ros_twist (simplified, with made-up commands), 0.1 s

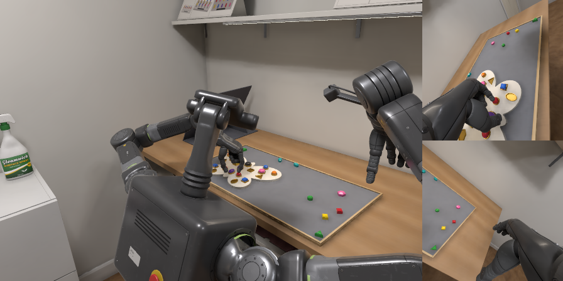R 436 -275 244, 0 0 -100, 100 0 0, 96, tips 15 -12 123, 21 106 124, 4 106 125, -13 107 122, -28 104 102. L 474 249 47, 0 0 -100, -70 72 0, 18, tips 15 -24 124, 15 -71 125, 6 -44 74, -10 -41 66, -22 -39 59. Base. Camera -215 -515 561, 58 73 -36, 77 -63 -6

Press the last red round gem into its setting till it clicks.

right_twist: {linear: {x: 0.000, y: 0.000, z: 0.000}, angular: {x: 0.00, y: 0.00, z: 0.00}}
right_gripper: {position: 0.096}
right_thumb: {thumb_x: 0.000, thumb_y: 0.000, thumb_z: 0.000}
right_index: {index_x: 0.000, index_y: 0.000, index_z: 0.000}
right_middle: {middle_x: 0.000, middle_y: 0.000, middle_z: 0.000}
right_ring: {ring_x: 0.000, ring_y: 0.000, ring_z: 0.000}
right_little: {little_x: 0.000, little_y: 0.000, little_z: 0.000}
left_twist: {linear: {x: 0.001, y: -0.047, z: 0.086}, angular: {x: 0.06, y: 0.01, z: -0.09}}
left_gripper: {position: 0.020}
left_thumb: {thumb_x: 0.000, thumb_y: 0.000, thumb_z: 0.000}
left_index: {index_x: 0.000, index_y: 0.000, index_z: 0.000}
left_middle: {middle_x: 0.000, middle_y: 0.000, middle_z: 0.000}
left_ring: {ring_x: 0.000, ring_y: 0.000, ring_z: 0.000}
left_little: {little_x: 0.000, little_y: 0.000, little_z: 0.000}
cmd_vel: {linear: {x: 0.000, y: 0.000}, angular: {z: 0.00}}
